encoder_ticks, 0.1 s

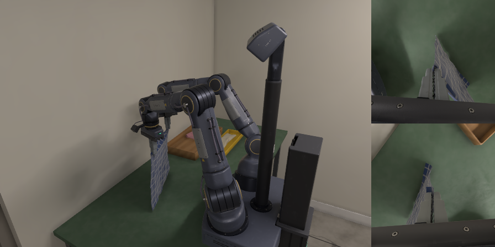R joints -17 40 -20 62 -7 80 43, 579 -215 316, 0 1 -100, -65 -76 0, 2. L joints -52 29 -36 89 -2 73 92, 448 86 344, 0 0 -100, 96 -28 1, 1. Torso joints 582. Base. Camera -215 876 922, 48 -78 -40, -86 -51 -4
1855,2509,1817,2755,1973,2955,2540,2,1459,2374,1634,3059,2020,2883,3098,1,582,0,0,2048

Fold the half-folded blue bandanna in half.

1857,2480,1806,2853,1957,2891,2537,4,1436,2364,1636,3136,2020,2831,3128,0,582,0,0,2048
